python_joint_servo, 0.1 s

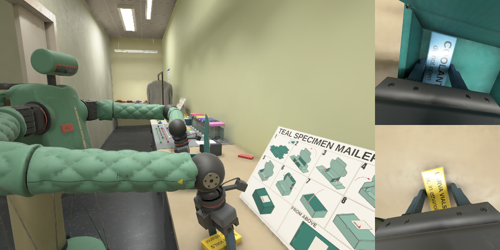R joints 91 56 -97 78 97 -69 -21, 930 -483 14, 20 17 -97, 66 -75 0, 63. L joints 86 27 -91 105 71 -87 85, 776 -16 19, 26 3 -97, 13 -99 0, 55. Torso joints 578. Base. Camera 918 -971 404, -15 97 -17, 99 15 -1
right.servo_j([1.589, 0.975, -1.700, 1.364, 1.690, -1.205, -0.359])
right.gripper.move(0.063)
left.servo_j([1.502, 0.480, -1.581, 1.828, 1.232, -1.518, 1.490])
left.gripper.move(0.055)
torso.move(0.578)
base.move(0.000, 0.000, 0.000)

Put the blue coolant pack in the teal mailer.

right.servo_j([1.590, 0.975, -1.699, 1.369, 1.689, -1.205, -0.355])
left.servo_j([1.502, 0.480, -1.580, 1.827, 1.234, -1.517, 1.488])
left.gripper.move(0.051)
